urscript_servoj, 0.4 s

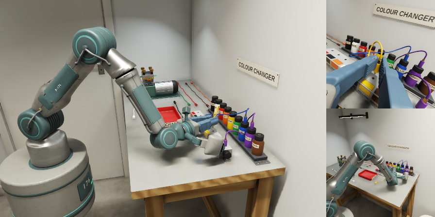R joints 12 39 113 125 71 21, 713 52 88, 78 63 -4, 63 -78 3, 8. Torso joints 36. Base. Camera 577 -801 506, -7 92 -39, 100 6 -4
servoj([0.2085, 0.6837, 1.9676, 2.1773, 1.2349, 0.3689])
rq_move(231)
set_torso([0.036])
set_base([0.000, 0.000, 0.0000])

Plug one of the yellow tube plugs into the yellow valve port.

servoj([0.2073, 0.6934, 1.9656, 2.1797, 1.2378, 0.3629])
rq_move(255)
set_base([0.000, 0.000, -0.0001])
